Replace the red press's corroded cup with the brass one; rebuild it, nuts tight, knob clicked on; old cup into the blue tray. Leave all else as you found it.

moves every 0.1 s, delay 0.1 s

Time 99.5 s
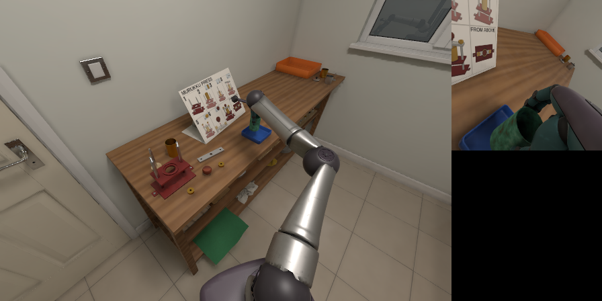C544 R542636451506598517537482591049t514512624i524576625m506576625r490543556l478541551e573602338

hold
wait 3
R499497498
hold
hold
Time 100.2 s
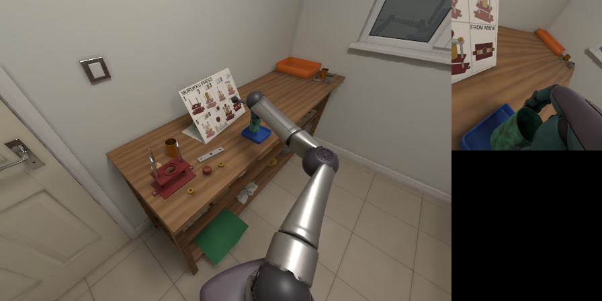C544 R542636451506598517537482591049t514512624i524576625m506576625r490543556l478541551e573602338

R499498498
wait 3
R506502502t503533493i499484497m499484495
R512506505
R515512507
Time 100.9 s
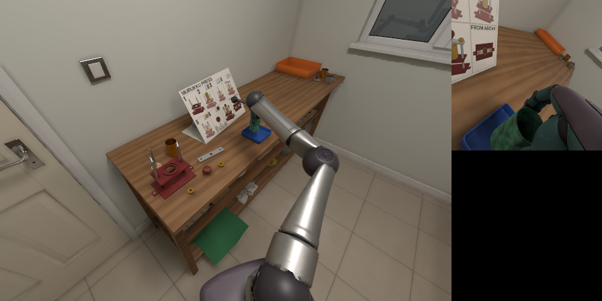C544 R544637452506598516537482591049t514512624i524575626m505576625r490543556l478541551e573602338

R513515506
R508519503
R504520500e504513500
R501518499
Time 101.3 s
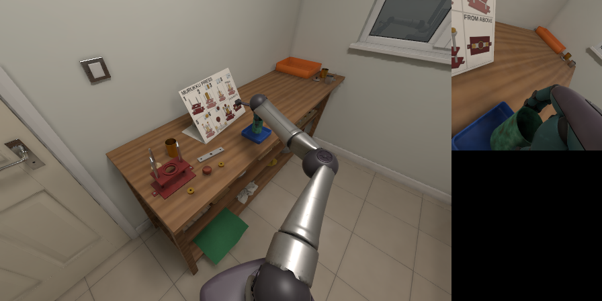C544 R547642454506598516537482591049t514512624i524575626m505576625r490543556l478541551e574606339

R499512499
R499506499
hold
hold
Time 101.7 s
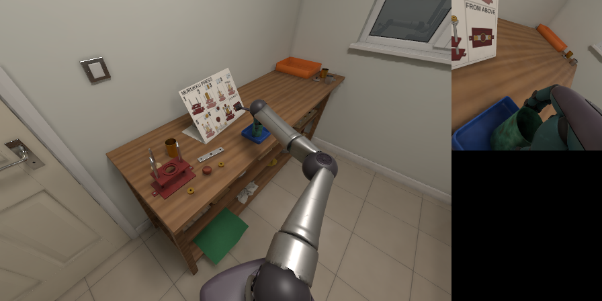C544 R547647454506598517537482591049t514511624i524575626m505576625r490543556l478541551e575608339

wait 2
R500500499t502526496i499488498m500488497
Rt501509499i500496499m500496499
Rt500499500i500501500m500501500
Rt500497500i500503500m500503500
Rt500496500i500505500m500505500
Rt500487499i499518499m500517499r500500503l500499501
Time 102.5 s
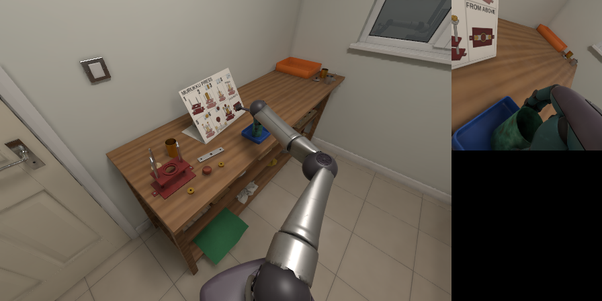C544 R547647454506598517537482591056t515508624i525579626m506579625r490543556l478541551e575608339

Ri499517500m500517500r500499504l500498505
Rt500493500m501511500r500498507l500499504
Rl500499503
Rr500500503l500500502
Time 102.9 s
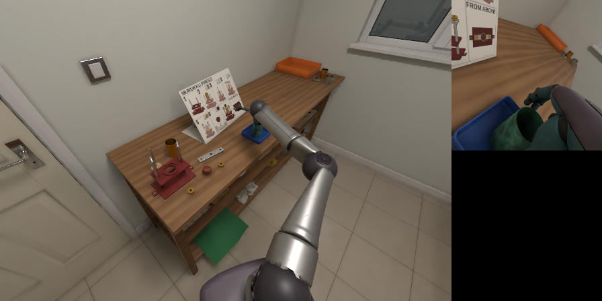C544 R547647454506598517537482591083t514497624i524596625m506595625r490541563l478540556e575608339

R499497498t501501500r500500502
R499486498r500500502l501500502
R498473498
R493461496502498500500r500499501l500500502e498485497
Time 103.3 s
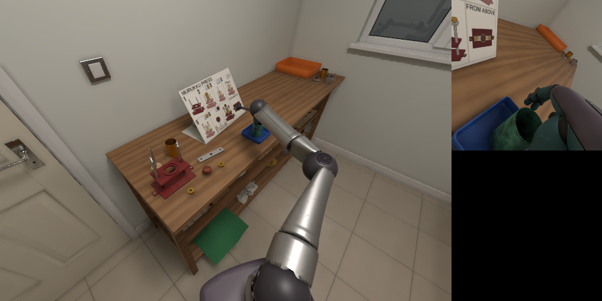C544 R547644454506598517537482591083t515498624i524596625m506595625r490541565l479539558e574606339

R485458493504495501500r500499501l500500502e502485495
R470462486508490501500e510488491
R455470481510487501500e512491490
R444478476511484501500e512495491
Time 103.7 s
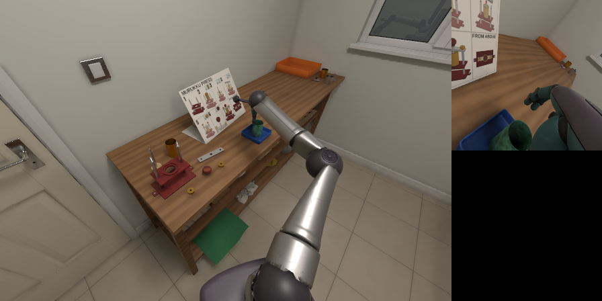C544 R538631451504597524528476593083t515498624i524596625m506595625r490540566l478539560e577601336

R438484475511484500500e508496493
R437487474510484500500e503496497
R436489474508484499500e498496500
R436491475505483498500e492496504
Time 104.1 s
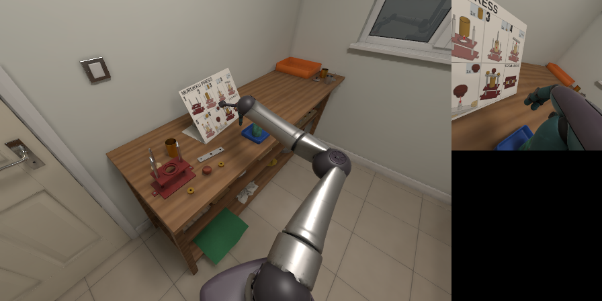C544 R514626442498593537508463593083t515498624i524596625m506595625r490540566l478539560e578599334

R436493476502483497500e485495508
R436494476499484496500e480493510
R436495476498484495500e476494512
R436496476498484495500e474495513
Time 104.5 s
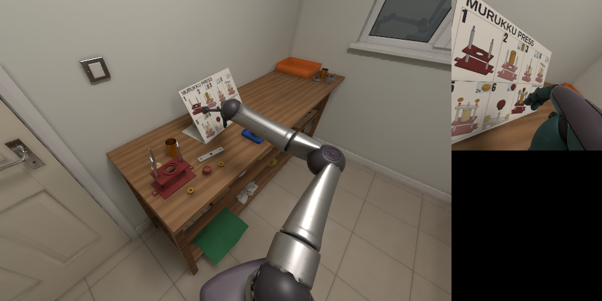C544 R495624435495593536491463593083t515498624i524596625m506595625r490540566l478539560e573597337

R436497476498484495500e472496513
R436498476497484495500e468496514
R436500476495484495500e464497514
R436502477492484495500e459499515
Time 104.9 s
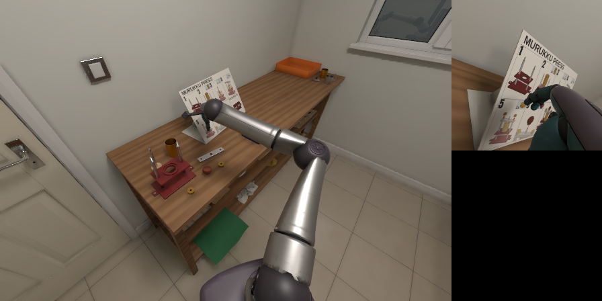C544 R473624427495595532471468590083t515498624i524596625m506595625r490540566l478539560e562596342

R436504477489484495500e454501515
R436507478487484494500e448504515
R438510479486484494500e444507514
R442516480485484495500e444511512
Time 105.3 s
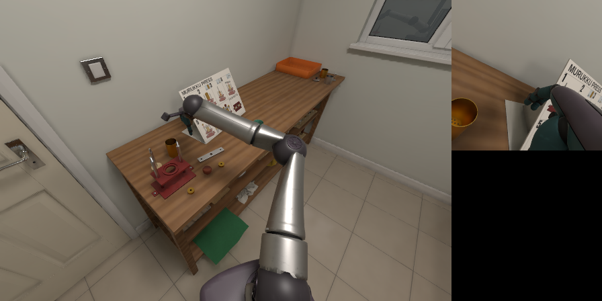C544 R451626420497598517453483587083t515498624i524596625m506595625r490540566l478539560e545596347

R450520483485486496500e448514509
R465522488488489497500
R480520493491492498500
R492513496
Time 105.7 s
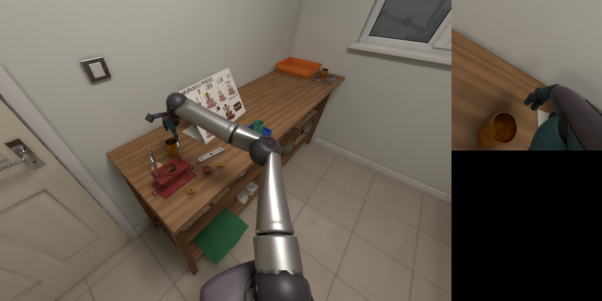C544 R437634414500600501440500580083t515498624i524596625m506595625r490540566l478539560e531601350

R498506498498498500500
hold
hold
hold
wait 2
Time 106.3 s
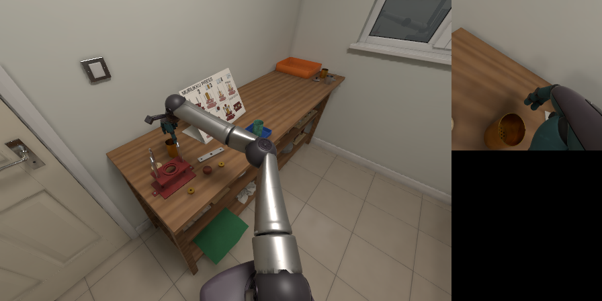C544 R436635414500600500439500579083t515498624i524596625m506595625r490540566l478539560e530602350

R503499500
hold
hold
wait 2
R498508498
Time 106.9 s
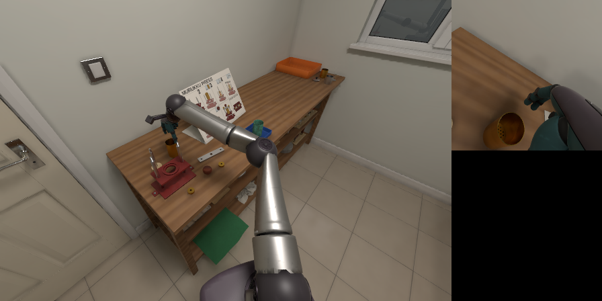C544 R437635414500600500439500579083t515498624i524596625m506595625r490540566l478539560e531602350

R496517497
R495525497e498513503
R497527498e501516503
R499525498
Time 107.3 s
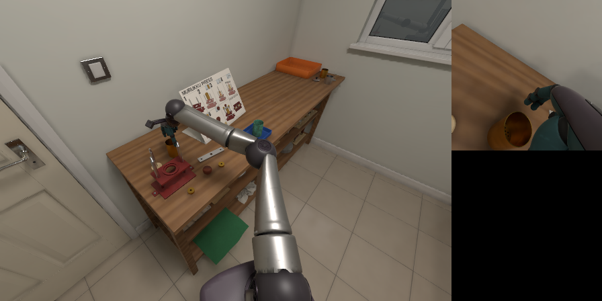C544 R435644414500600500439500579083t515498624i524596625m506595625r490540566l478539560e531605351

R501520499
R501512499
hold
hold
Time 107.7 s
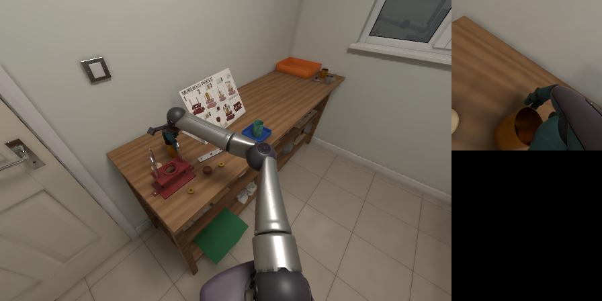C544 R435648414500600500439500579083t515498624i524596625m506595625r490540566l478539560e531608351

hold
Rt500506500i500495500m500495500
hold
Rt500506500i500496500m500495500
Rt500506500i500496500m500495500
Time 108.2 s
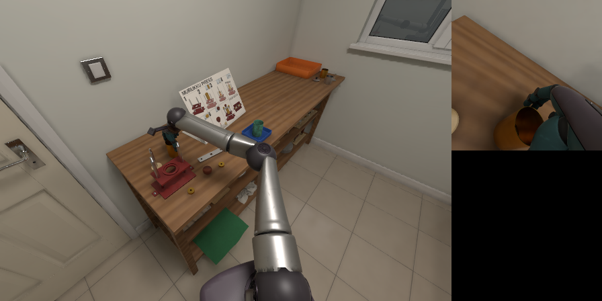C544 R435648414500600500439500579071t515504624i524591625m506590625r490540566l478539560e531608351

Rt500506500i500495500m500495500
Rt500505500m500495500
Rt500505500i500495500m500495500
Rt500505500i500495500m500495500
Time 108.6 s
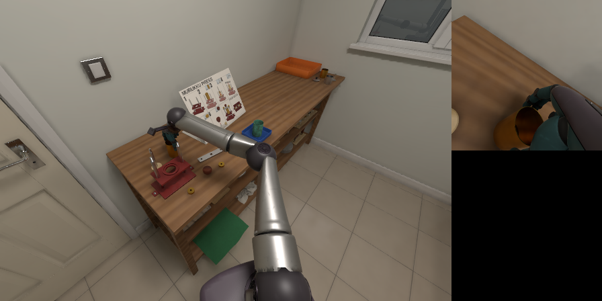C544 R435648414500600500439500579060t515510624i524586625m506584625r490540566l478539560e531608351

Rt500504500i500495500m500495500
Rt500504500i500495500m500495500
Rt500499500i500495500m500495500
Ri500495500m500499500
Rt500511499m500495498r500500499l501500499
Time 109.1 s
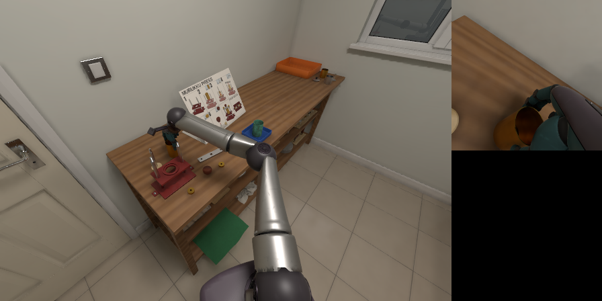C544 R435648414500600500439500579052t515511624i524578626m506578626r490540566l478539560e531608351

Rt501525496i499492499m500490497r500500497l501500497
R501498499t502534492i499486497m499486496
R501492499r500500497l500500497
R501485499t503533492i498484497m500483496r500500497l500500498
R501478499i498483497r500500497l500500498
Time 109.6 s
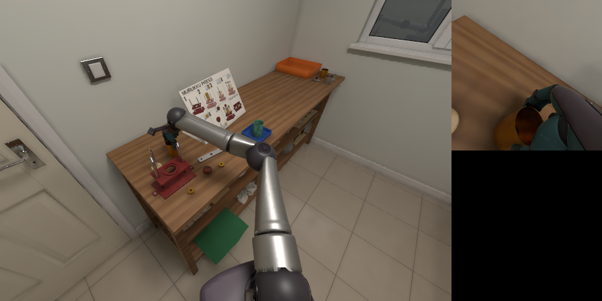C544 R435647414500600500439500579048t515515624i524579625m506578625r490540562l479540556e531607351

R501477499r500500497l501501498
R501482499
Rr500501497l500501498e497500500
hold
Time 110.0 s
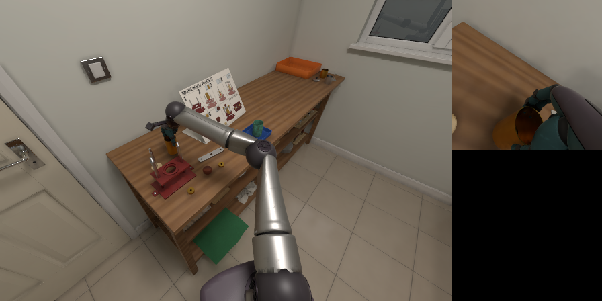C544 R435641414500600500439500579048t515515624i524578625m507577625r491540559l479540554e530604350

hold
Rm499484495r499501499l500501498
hold
R501494498502501501500
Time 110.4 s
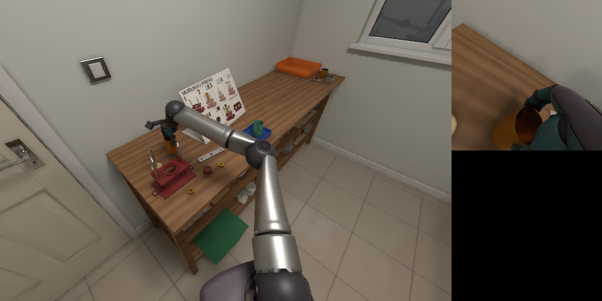C544 R435641414500600500439500579048t515515624i524578625m506577625r490541557l478542551e530605350

R502487497505503503500r500501499
R504479492508507506500
R505473485511510509500
R507470476512513511500e530481493
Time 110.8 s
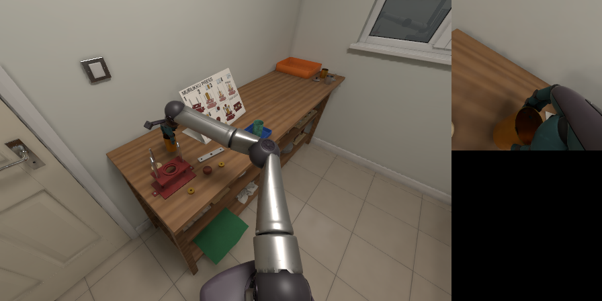C544 R436634411493599510446488583048t515515624i524578625m506577625r490542556l478542551e536601349

R509469467512515512500e531480491
R511469458509517511500e525477490
R512470449504520508500e515471488
R512474444498521505500e503469488
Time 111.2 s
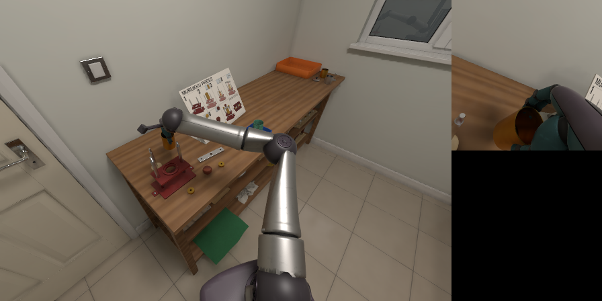C544 R438624397485596522467474591048t515515624i524578625m506577625r490542556l478542551e545593346

R512479443493521501500e494470489
R511484447490520498500e486474491
R510490453486518494500
R508497460484516491500
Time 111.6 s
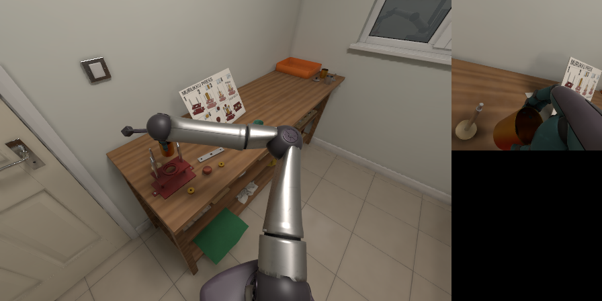C544 R442620380491599513488486598048t515515624i524578625m506577625r490542556l478542551e542584343

R506504467483514490500
R504510475486510491500
R503514485491506494500e484504503
R502514493495503496500
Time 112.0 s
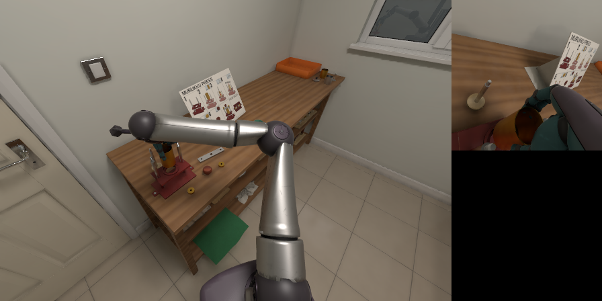C544 R444623372501600500498500600048t515515624i524578625m506577625r490542556l478542551e535581342

hold
hold
R501499499
hold
hold
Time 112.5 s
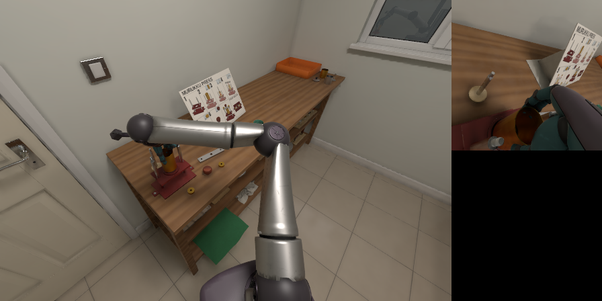C544 R444626371503600498499502600048t515515624i524578625m506577625r490542556l478542551e534582343

hold
R501500499501500501500
R502501499
R502502499
R502502499501500501500
R501503499
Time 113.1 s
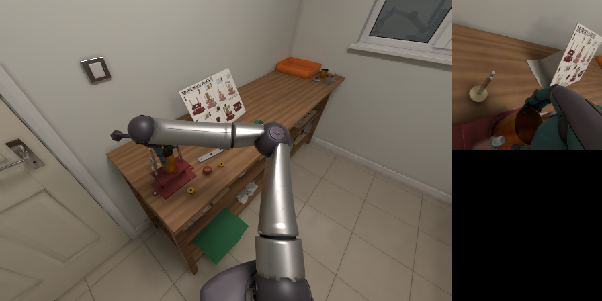C544 R444627371502600499499501600048t515515624i524578625m506577625r490542556l478542551e534583343

R501503499
R501504499
R501504499
R502504500
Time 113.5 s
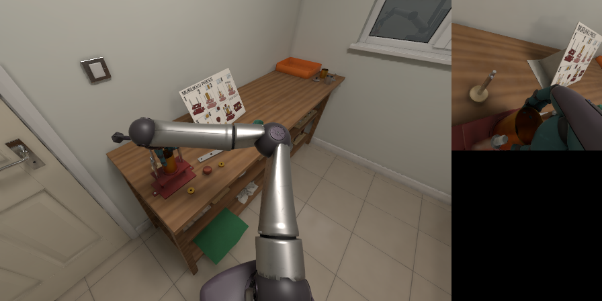C544 R444629371501600499499501600048t515515624i524578625m506577625r490542556l478542551e535583343

R502503500
hold
hold
R501498500
hold
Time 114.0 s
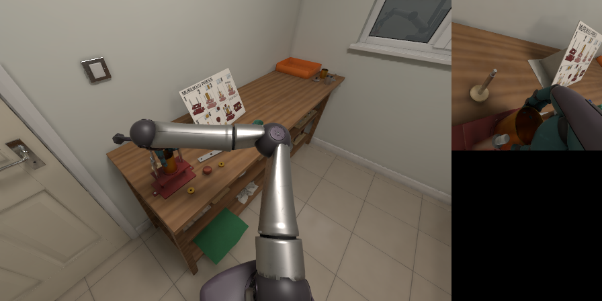C544 R444629371501600499499501600048t515515624i524578625m506577625r490542556l478542551e535583343

hold
R501499499
R501498499
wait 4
R501499499t500517497i499492499m500492498
Rt499500500i500499500m500499500
Rt500498500i500502500m500502500
Rt500496500i500504500m500504500
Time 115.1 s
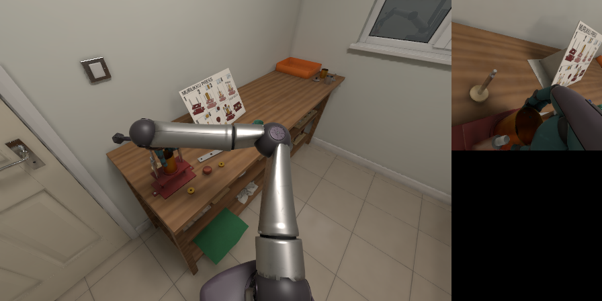C544 R444629371501600499499501600052t515512624i524579625m506578625r490542556l478542551e535583343

Rt501491500i500510500m500510500r500499502l500499501
Rt500483500i500517500m500517500r500497503l501497503
Rt500488500i500512500m500513500r500499506l500498505
Rt500495500r500500504
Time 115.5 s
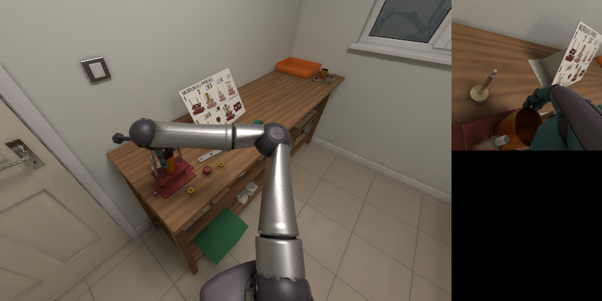C544 R444629371501600499499501600082t515498625i524595626m506594626r490540560l479539554e535583343

Rr500499503l500500502
Rt500501500r500500502l501500502
R502494499m501500500r500500502
R502483499r500500502l500500502
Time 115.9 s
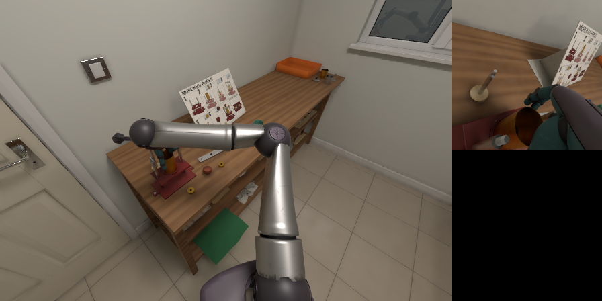C544 R444628371501600499499501600082t515498625i524596625m506595625r490540564l479539557e535583343

R501471499501499501500r500500502l500500502e501490495
R501461499503498503500e504487493
R496457502507495506500r500501501l500500501e506488493
R488457508511491509500e507491494
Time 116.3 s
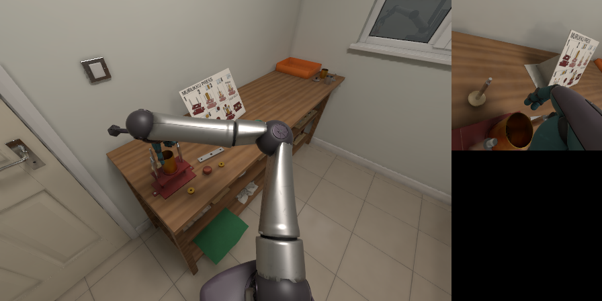C544 R443617372498600502497498600082t515498625i524596625m507595625r490540565l478539559e536579341

R476467517512488509500r500500501e498498499
R464484527509486506500e485508505
R456504533505485502500e473517510
R455523534501484498500e467525513
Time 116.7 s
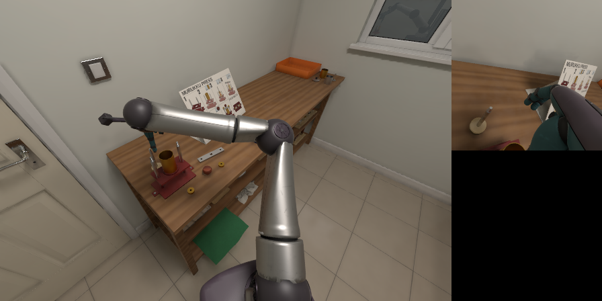C544 R430611382490599512480486597082t515498625i524596625m507595625r490540566l478539559e532580342

R461535529497485495500e467528512
R471540522494487493500e469528510
R481538514492489492500e474524507
R490530507493492493500e482518505
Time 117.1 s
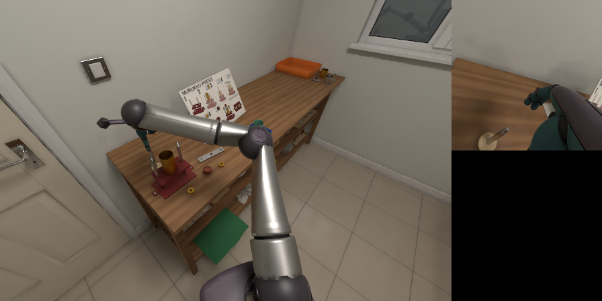C544 R421623389497600504465496593082t515498625i524596625m507595625r490540566l478539559e521588345

R497519503495495496500
R500509500
hold
hold
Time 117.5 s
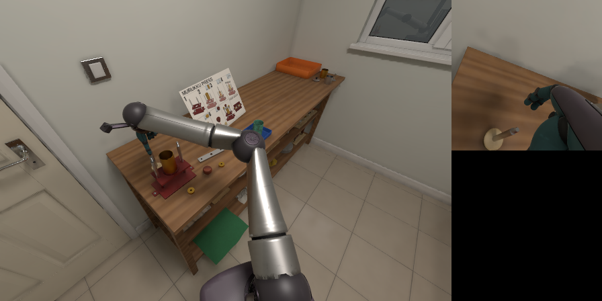C544 R420627389499600500462500592082t515498625i524596625m507595625r490540566l478539559e519591346

R501499499500500500500
hold
Rt500505500i500495500m500494500
R502502500t500511500i500488500m500488500
R502506500t500511500i500489500m500488500
R502509499t500511500i500489500m500488500
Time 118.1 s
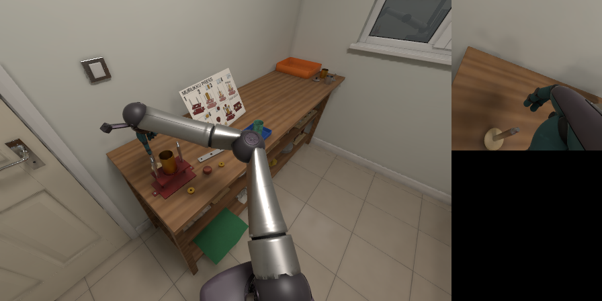C544 R420628389500600500462500592066t515506625i524587626m507587625r490540566l478539559e519592346

R501509499t500510500i500488500m500488500
R501509499500500500500t500510500i500488500m500488500
R501510499t500509500i500495500m500495500
R501510499t500504500i500498500
